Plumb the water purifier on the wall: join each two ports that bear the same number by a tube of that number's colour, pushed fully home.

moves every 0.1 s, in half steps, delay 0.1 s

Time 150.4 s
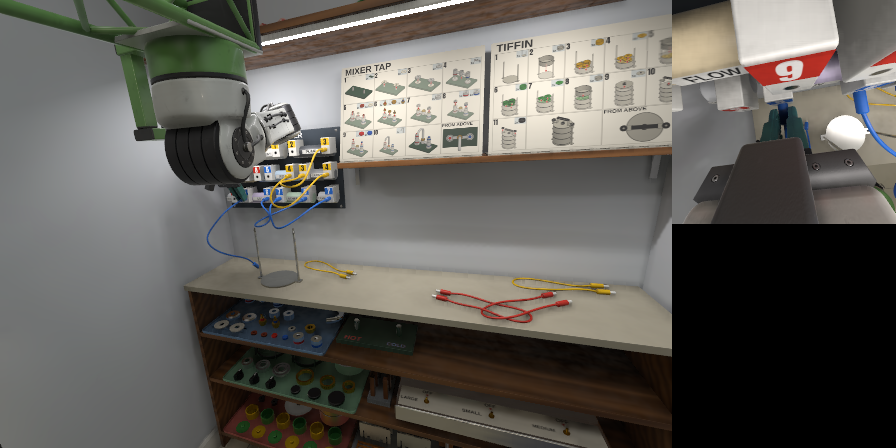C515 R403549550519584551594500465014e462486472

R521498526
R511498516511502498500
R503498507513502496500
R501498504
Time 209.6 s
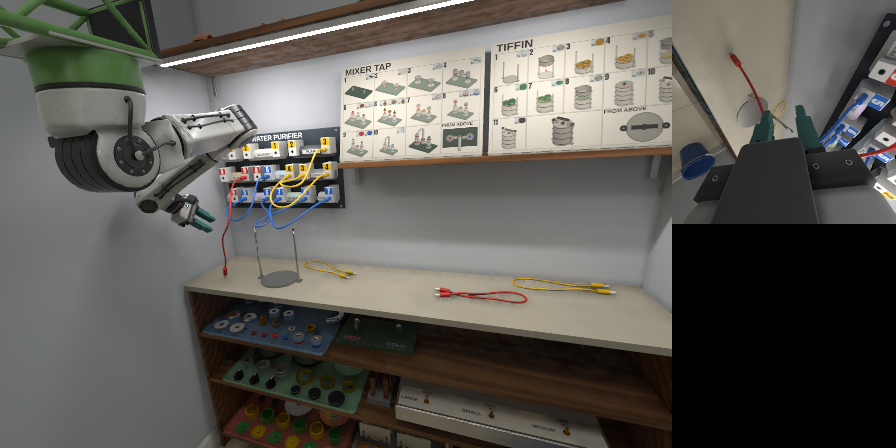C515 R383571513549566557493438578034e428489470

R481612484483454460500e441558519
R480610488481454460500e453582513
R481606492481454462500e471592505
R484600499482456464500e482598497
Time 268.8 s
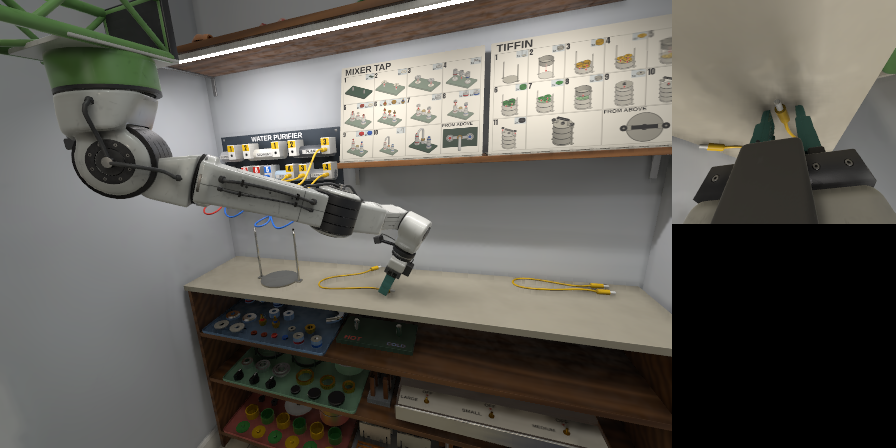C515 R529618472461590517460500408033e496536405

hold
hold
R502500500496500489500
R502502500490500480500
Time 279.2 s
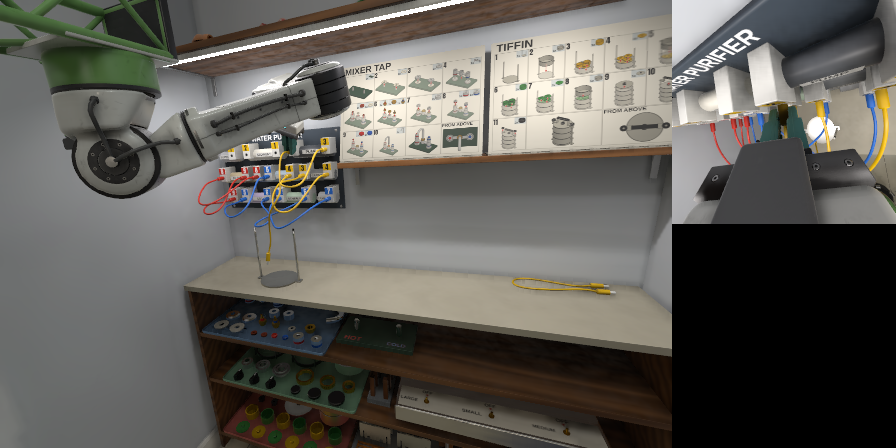C515 R458506530490577563586539467014e495476414

R504500503
hold
hold
hold
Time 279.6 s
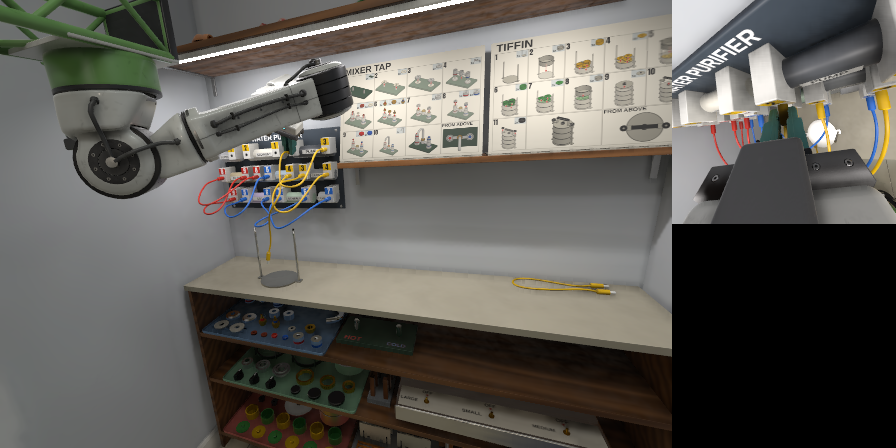C515 R458506530491575565586539467014e496476413

hold
hold
hold
R500500500500500500500
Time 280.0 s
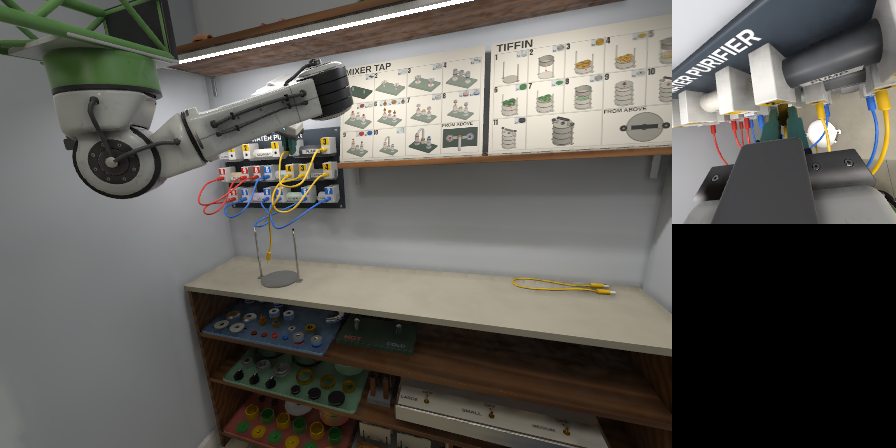C515 R458506530491575565586539467014e496476412

hold
hold
hold
R500500500500500500510
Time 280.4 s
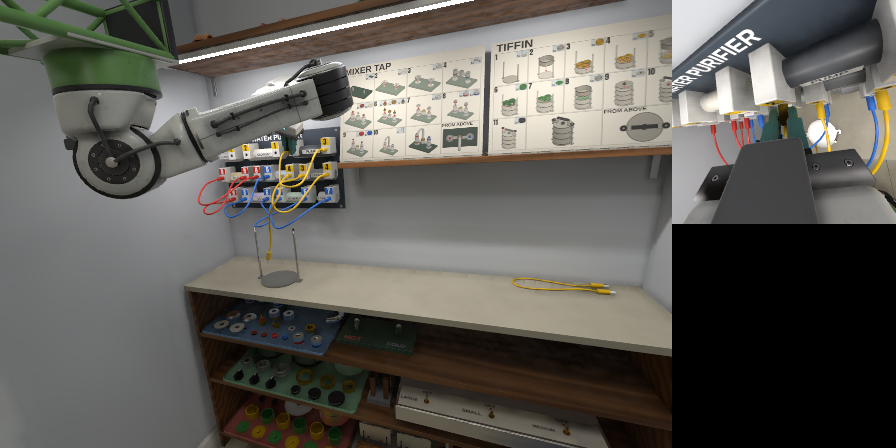C515 R458506530490575565586539467014e496477412

R500500500500500500507
hold
hold
hold
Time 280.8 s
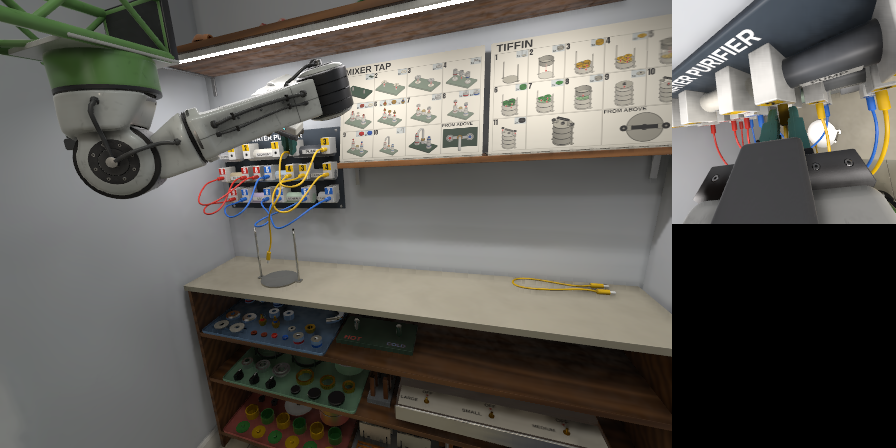C515 R459506530490575565586539467021e496477412

hold
R499494494500500500512
R499478471500494498500
R496466448497484493500
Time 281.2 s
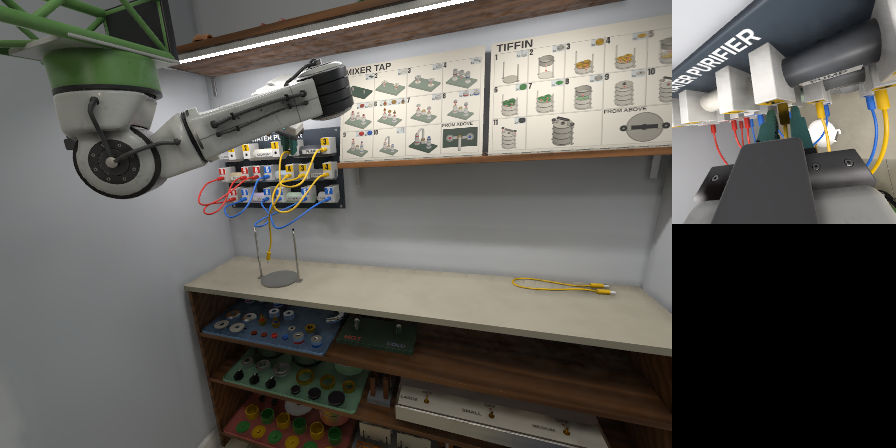C515 R458505529490575565586539468021e496476412

R483472430491468484500
R468490423486454475500e500470465
R459508425483450470500
R458524433482450466500
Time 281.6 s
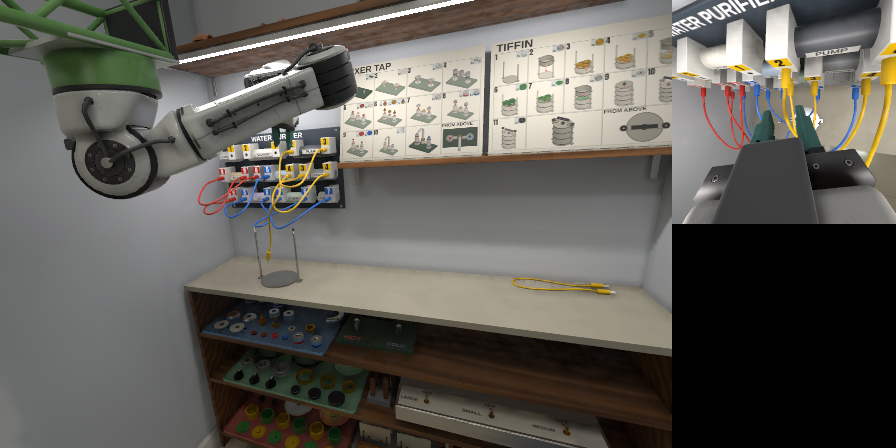C515 R453502512485582555597522493033e497471403

R454538442482452464500
R453546446482454464500e497504518
R453552448482454464500e496514530
R454558453482454464500
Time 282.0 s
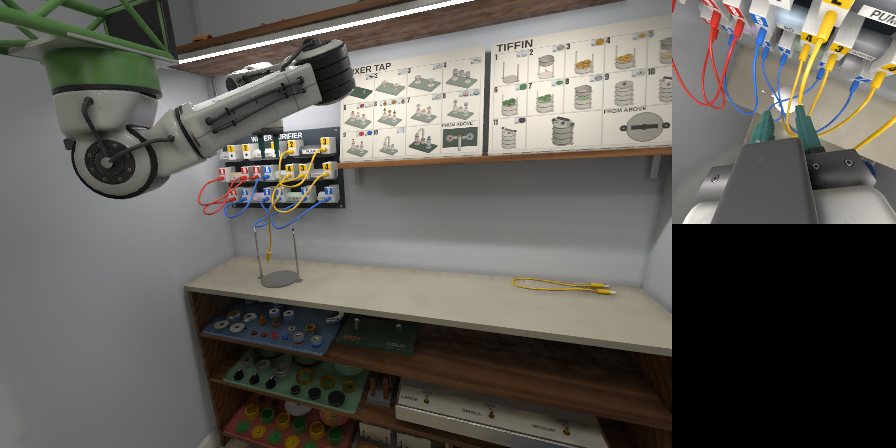C515 R444511500492591540596496527033e496471406

R455566457483456462500
R454572461481456462500e484508550
R454578463481456462500e482524564
R457584468481458462500
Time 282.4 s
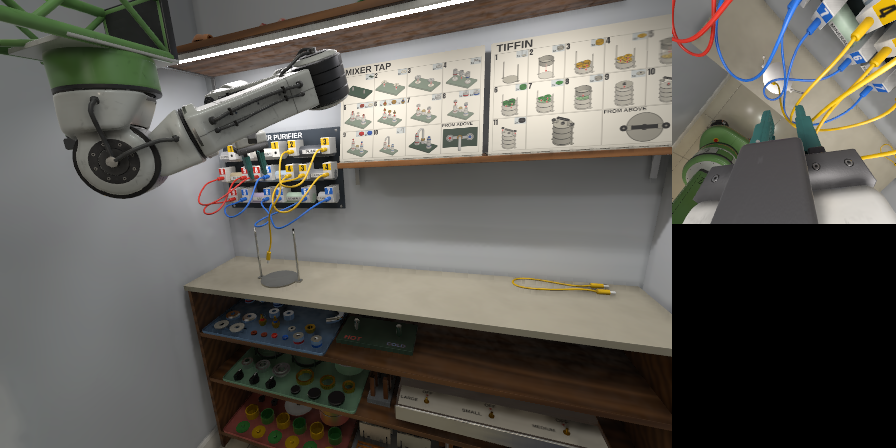C515 R435524492505595529581479554033e494471412

R459592472481458462500
R460598476481458462500
R463604481481456462500
R466604487481456462500e443528589
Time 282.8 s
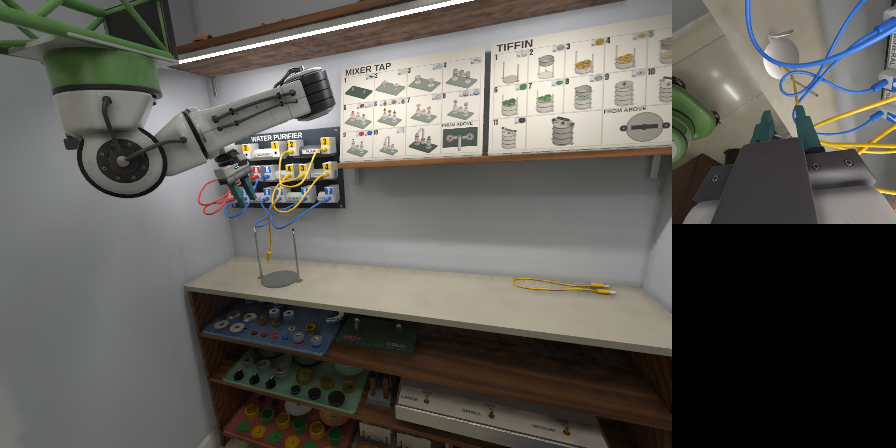C515 R427544486525594521552468580033e487475428

R471598494485456463500e435530585
R476590499489456463500e430530578
R481576505493454462500e436528567
R486562508495454462500
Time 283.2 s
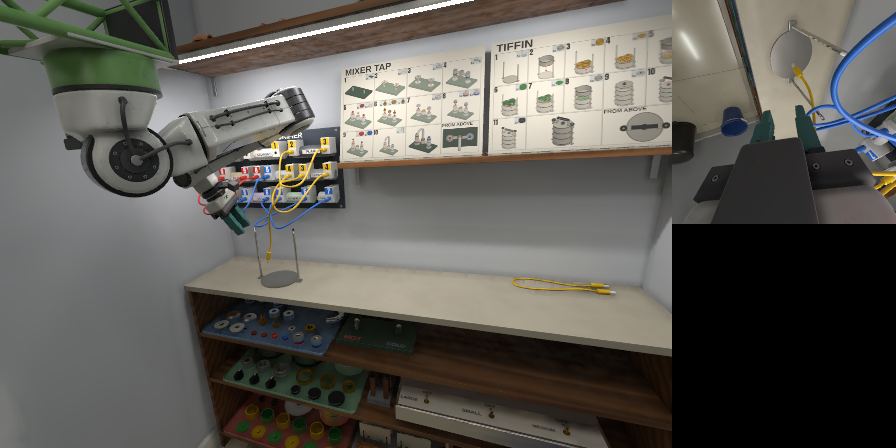C515 R421565485544587523513468594033e473481446

R493554507499452463500
R499552508501452464500
R504552511498450465500
R507554516498452465500
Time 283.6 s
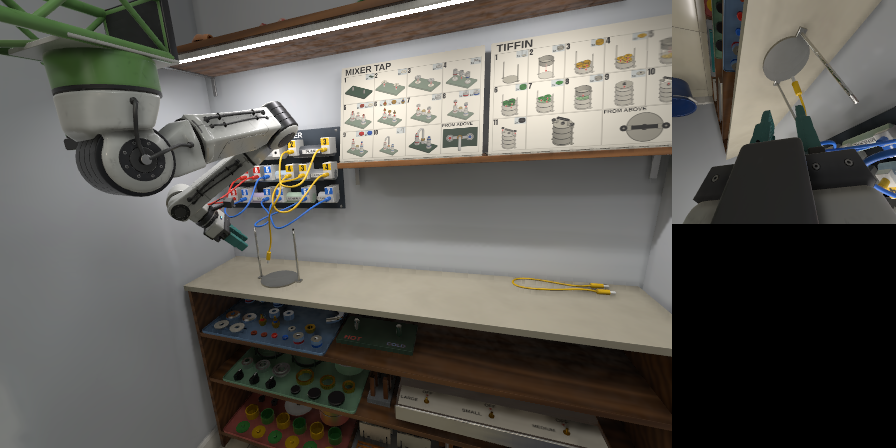C515 R420579488556571543466472590033e459489458

R515554519500454467500
R521550520499460471500e488534512
R527536521497472481500e515536495
R523522521498486489500e527532489
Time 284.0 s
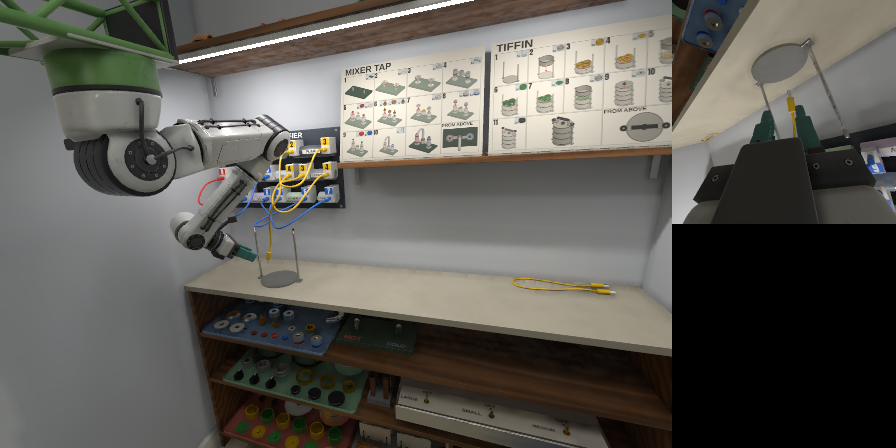C515 R423588491555560558439482577033e454495461

R514510513501494496500e520516492
Re507506497
hold
hold
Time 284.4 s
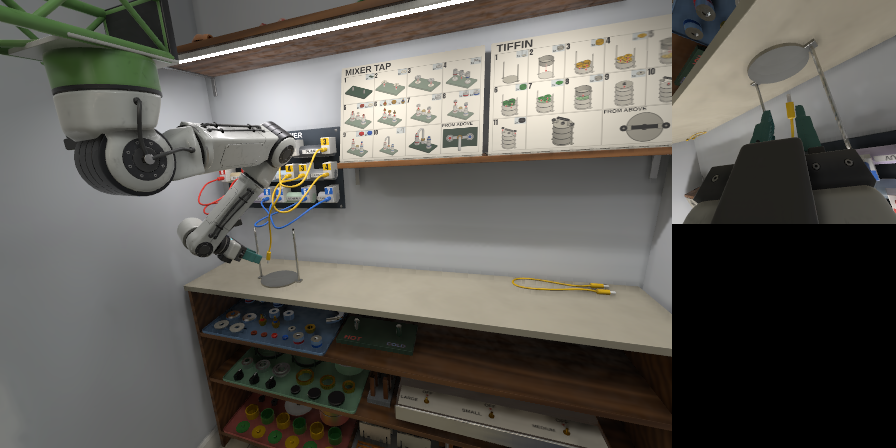C515 R426590494554559560435484574033e458499460

hold
R500498500
hold
hold
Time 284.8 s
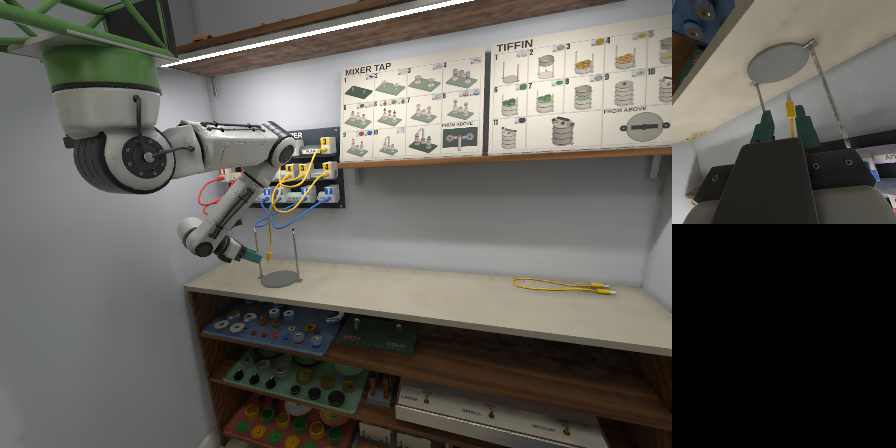C515 R426590494554559560435484574033e458499460

hold
hold
hold
R498500500
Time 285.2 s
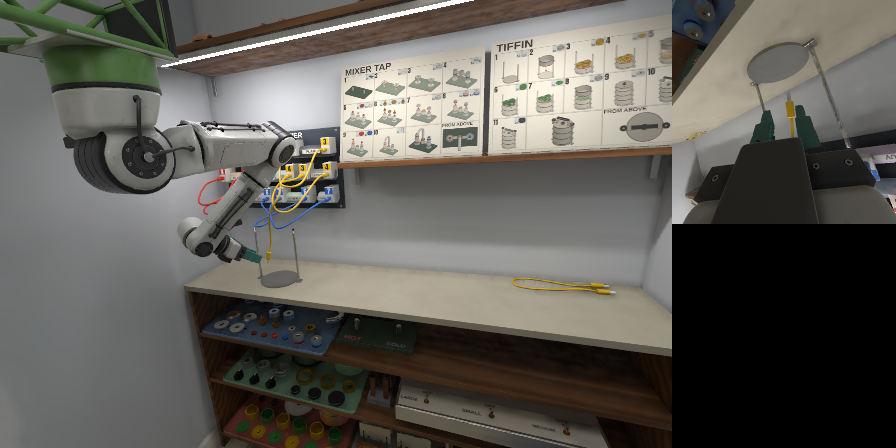C515 R426590494554559560435484574033e458499460

hold
hold
R502500502
R511502516e520514492
